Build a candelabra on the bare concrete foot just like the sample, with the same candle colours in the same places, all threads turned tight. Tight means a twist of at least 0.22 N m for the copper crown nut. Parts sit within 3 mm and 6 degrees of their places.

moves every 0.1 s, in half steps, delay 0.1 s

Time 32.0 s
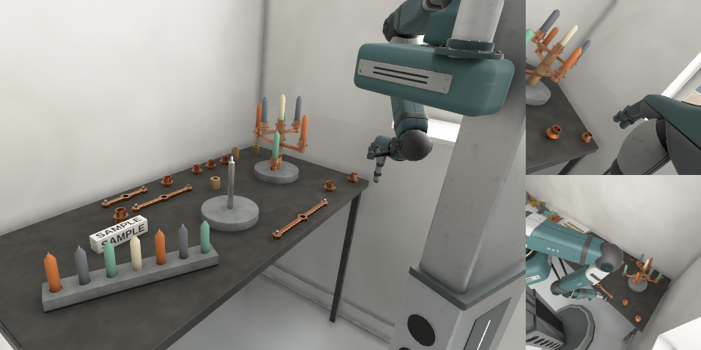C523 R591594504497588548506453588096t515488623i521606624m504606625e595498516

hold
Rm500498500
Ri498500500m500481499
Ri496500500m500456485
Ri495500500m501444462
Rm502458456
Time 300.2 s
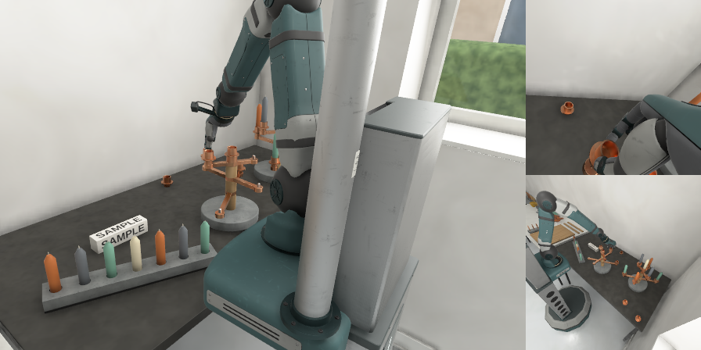C523 R462595513479598496484500599012t515527624i516564625m506544563e512489425

R497510497
R499510499
R500510500
R499512499
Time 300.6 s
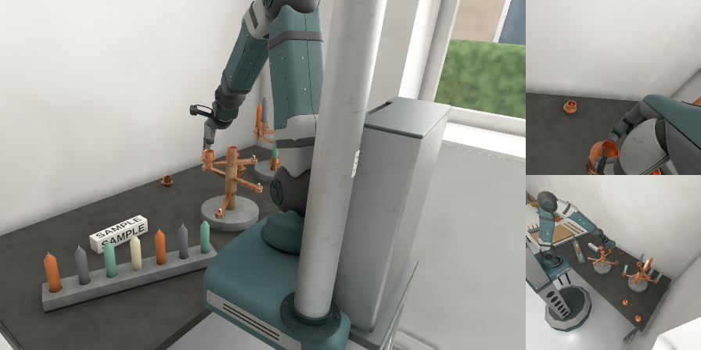C523 R461597513479598496482500598012t515527624i516564625m506544563e511490426

R499512499
R499510499
hold
hold
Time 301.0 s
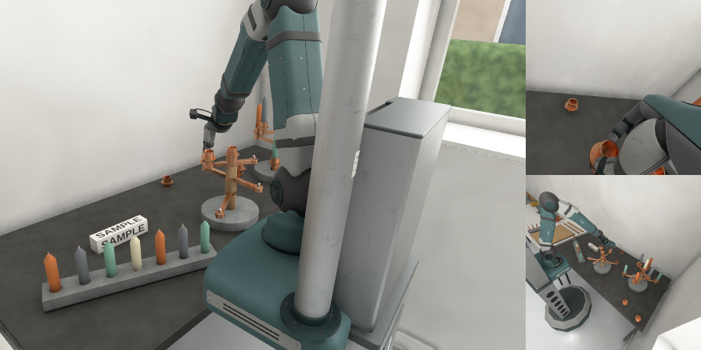C523 R461599512479598496482500598012t515527624i516564625m506544563e510490427

R500500500t501510498i501489497m500501500
Rt501505499i501495499
R500498500t500499500i500501500m500499500
R500496500t500498500i500503500m500499500
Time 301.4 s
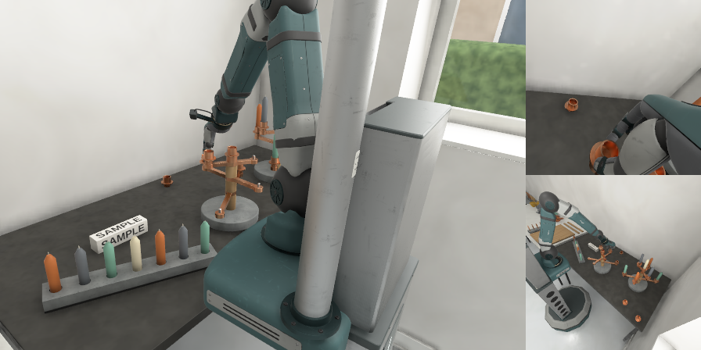C523 R461599512479598496482500598013t515527624i515565625m506545563e510490427

R500496500t500496500i500504500
R501490501t500492500i500509500m500500504
R508468503t500494500i500507500m500500506
R521448505500502497500m500500508
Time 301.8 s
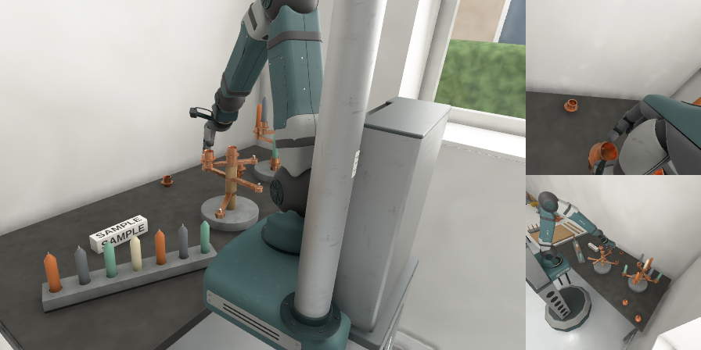C523 R461597512479598496482500598022t515521624i515572626m506543565e511490427

R555456513500510497500t500499500m500500506
R587480522500516497500m500500505
R605496527500518494500
R609498528500518494500m500500502
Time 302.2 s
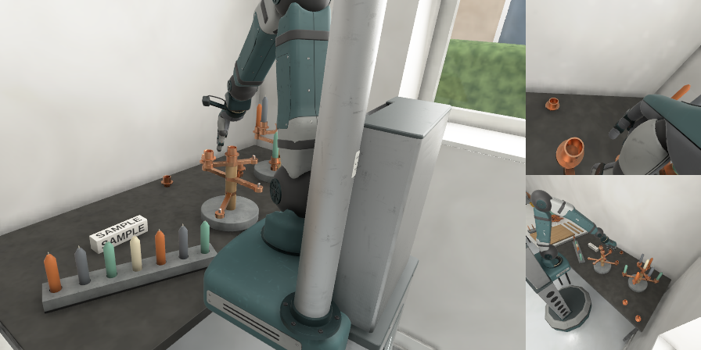C523 R474590516481598498490500599025t515519624i515574626m506543573e515488421

R610500530500520494500
R610500530500520494500
R613502530500520494500
R613500530500520494500
